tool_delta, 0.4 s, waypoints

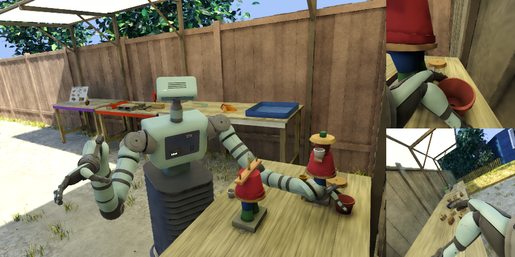R -310 317 589, 63 26 -73, -76 0 -65, 81, tips 13 -22 96, 18 100 98, 4 101 98. L 611 684 984, 72 64 -26, -34 0 -94, 81, tips 13 18 100, 18 -93 102, 4 -94 103. Base. Camera 728, -2 28 96, 100 8 0

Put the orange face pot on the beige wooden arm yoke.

R501500500t500500500i501500499m500500500 L499500500500499500500t500498501i500499500m500499500 B500500500
